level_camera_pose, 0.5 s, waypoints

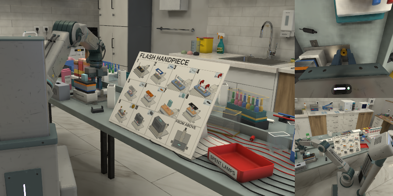R -258 356 1509, 0 100 -1, 75 1 66, 20. Base. Camera 384, 1 25 97, 100 -2 0
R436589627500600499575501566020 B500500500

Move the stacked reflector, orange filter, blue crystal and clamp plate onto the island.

R436584627500600499575501566034
